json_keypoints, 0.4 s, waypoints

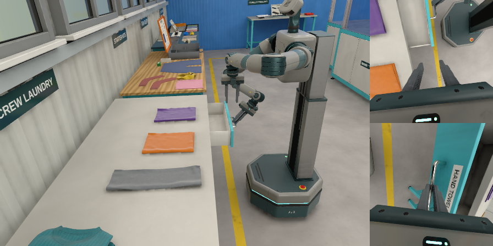R 394 -58 703, 64 0 -76, 76 0 64, 12. L 460 257 1012, 0 -9 -100, -100 0 0, 50. Base. Camera 645 1744 1632, 7 -89 -46, -100 -4 -6
{"right": {"points": [316.8, -57.3, 794.5, 382.0, -57.8, 692.5, 406.4, -57.9, 713.0]}, "left": {"points": [460.1, 268.3, 1131.4, 425.0, 257.4, 1012.0, 494.7, 257.1, 1011.8]}, "base": [0.0, 0.0, 0.000]}

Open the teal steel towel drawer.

{"right": {"points": [304.7, -57.1, 796.8, 374.3, -57.2, 698.6, 389.6, -57.4, 711.4]}, "left": {"points": [459.8, 268.3, 1131.4, 424.8, 257.4, 1012.0, 494.4, 257.1, 1011.9]}, "base": [-0.1, 0.1, 0.000]}
